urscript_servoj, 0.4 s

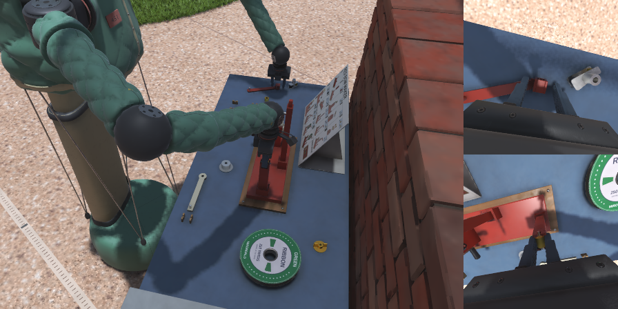R joints 88 44 -115 107 80 -65 -115, 718 -201 196, 0 0 -100, 0 -100 0, 16. L joints 75 60 -117 92 64 -61 136, 681 546 26, -1 26 -97, 100 0 -1, 47. Torso joints 863. Base. Camera 800 -1126 1131, -15 70 -70, 98 22 0
servoj([1.5406, 0.7707, -2.0074, 1.8589, 1.4024, -1.1367, -2.0066]) # right
rq_move(217) # right
servoj([1.3030, 1.0532, -2.0428, 1.6120, 1.1248, -1.0584, 2.3697]) # left
rq_move(145) # left
set_torso([0.863])
set_base([0.000, 0.000, 0.0000])

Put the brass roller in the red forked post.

servoj([1.5349, 0.7678, -2.0080, 1.8543, 1.3983, -1.1335, -2.0059]) # right
rq_move(182) # right
servoj([1.2950, 1.0501, -2.0397, 1.6028, 1.1270, -1.0533, 2.3732]) # left
rq_move(238) # left
set_base([0.000, 0.000, -0.0001])
